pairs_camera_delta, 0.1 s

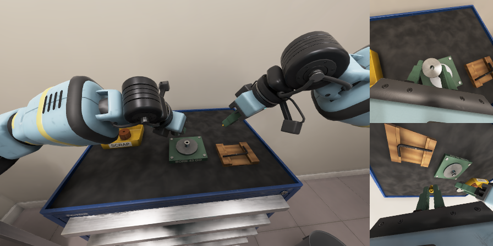R 134 -5 374, -33 46 82, -81 31 -50, 12. L -29 19 430, 25 29 92, 92 24 -33, 42. Base. Head -6 35. Camera 350, 0 -82 -58

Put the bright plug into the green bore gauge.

R: position x=+0 y=+0 z=-1 grip=-12 | L: position x=+32 y=+17 z=-11 rotation rx=+0.0 ry=+2.7 rz=+1.3 grip=-10 | base forward=+0 left=+0 turn_left=+0.0
